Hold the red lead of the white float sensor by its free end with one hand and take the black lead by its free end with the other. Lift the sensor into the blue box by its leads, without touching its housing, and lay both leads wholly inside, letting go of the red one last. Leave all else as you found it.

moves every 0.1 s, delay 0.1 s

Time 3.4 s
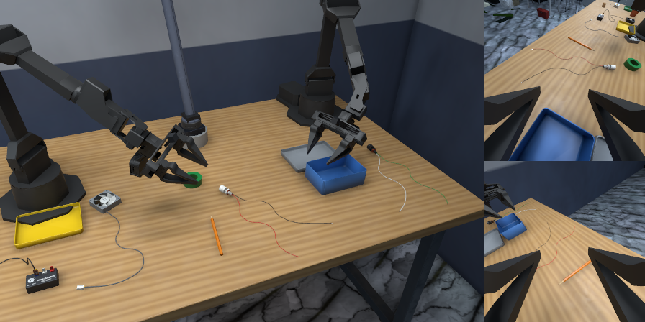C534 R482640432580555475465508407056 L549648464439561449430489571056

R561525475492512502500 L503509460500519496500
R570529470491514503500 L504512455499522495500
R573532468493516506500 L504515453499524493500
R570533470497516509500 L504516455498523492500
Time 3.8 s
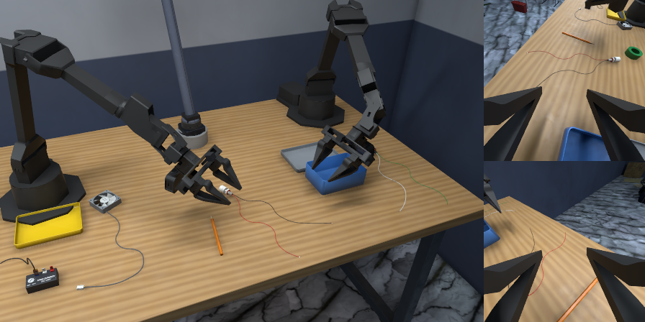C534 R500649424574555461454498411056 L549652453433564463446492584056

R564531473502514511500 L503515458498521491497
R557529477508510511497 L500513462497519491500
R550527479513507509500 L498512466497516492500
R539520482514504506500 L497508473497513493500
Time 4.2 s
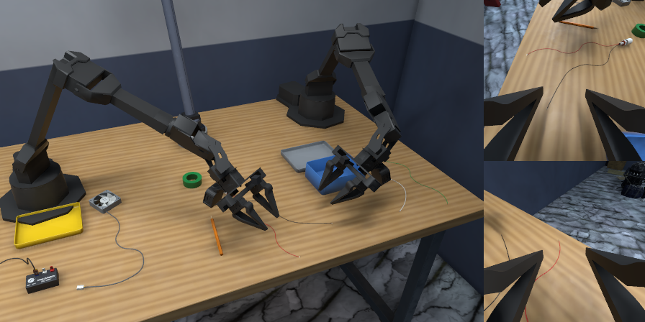C534 R518660417560566455446492416053 L550659441433570476464497593053

R528512485512502503500 L497504481497509495500
R518503490508501500500 L497499488
hold
hold
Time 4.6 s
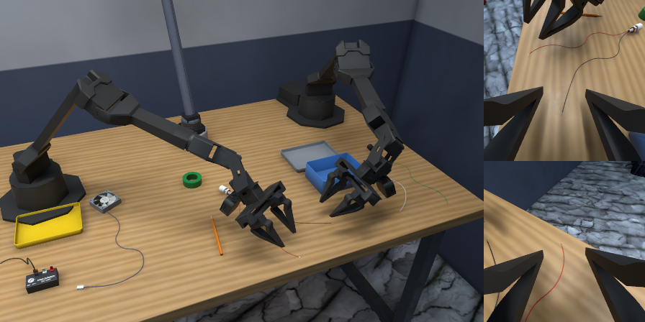C534 R524666413556573462445499417053 L550662437434573480471499596053

R505490497501500498500
L498491497498501500500
hold
hold
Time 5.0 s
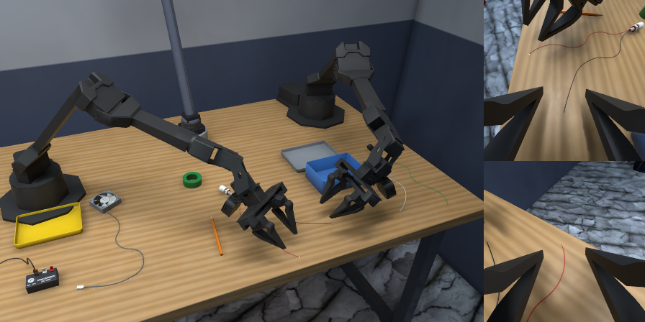C534 R524666413556574463445500417053 L550662437434573481471500596053

R503498497500500498475
R503507497500500499472
R504516496
R504520497
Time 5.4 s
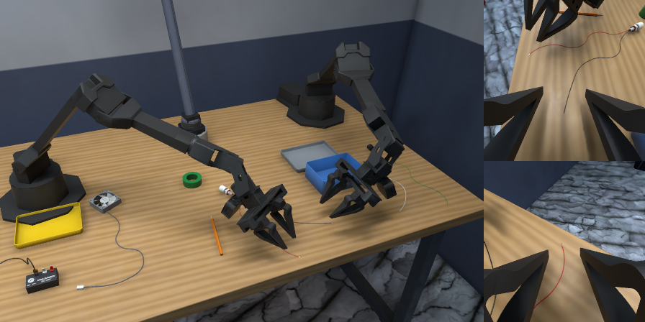C534 R524670413556575463445500417030 L550662437434573481471500596053

R503518497
R502515498500500498493
R501511499
R500508499500500499491
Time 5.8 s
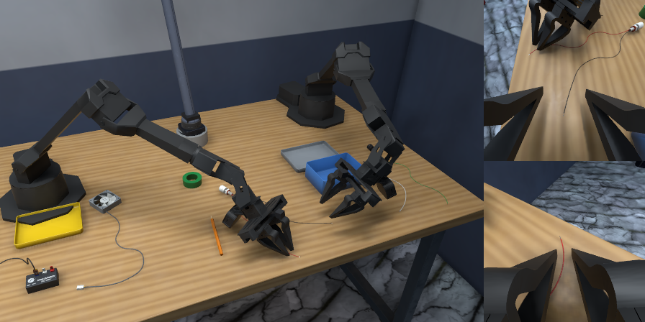C534 R525675413556574463445501417018 L550662437434573481471500596053

R499511498
R499513500500500500496
hold
R498513502
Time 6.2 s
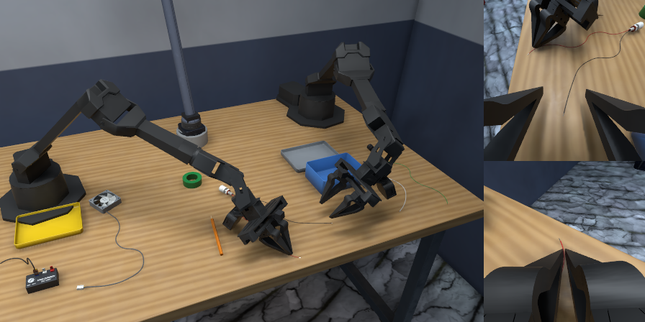C534 R525675412557573462444501417002 L550662437434573481471500596053

hold
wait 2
R498506502
R499498503
R498480503
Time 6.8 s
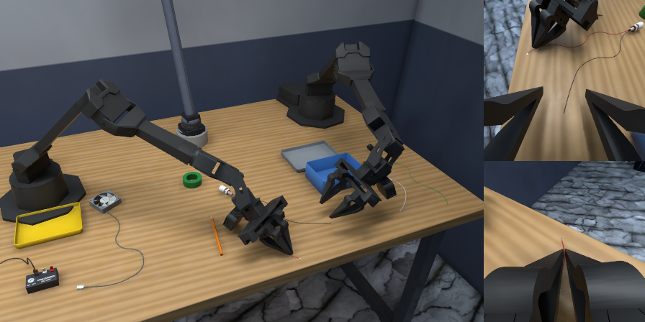C534 R525675412558572462445501417002 L550662437434573481471500596053

R497460503
R491438504 L498492499
R486418504500501497500 L498493499
R478404505499502494500 L498495502
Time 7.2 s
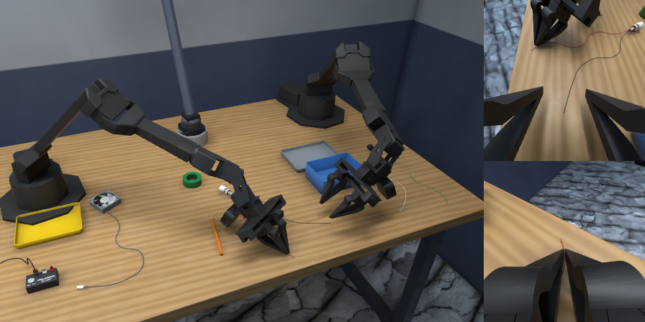C534 R522672413553577464445498417002 L550662437434573481471500596053

R469406507498503493500 L498498505
R466418507 L497498506
R468431507498502494500 L497494505
R475443505498502495500 L498488502
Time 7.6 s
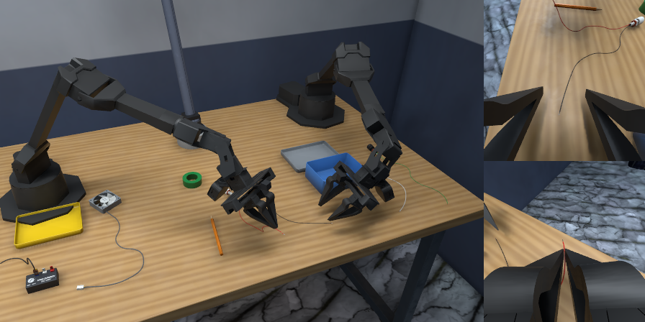C534 R513652414553576462442499418002 L550667439434573483472497596053

R483453504 L498482499
R490462503
L499474496
hold
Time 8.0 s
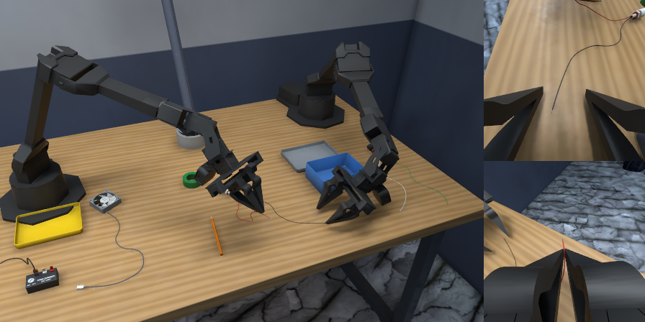C534 R508646415552575461441499419002 L549670441434573484472496596053

hold
hold
L499471494
hold
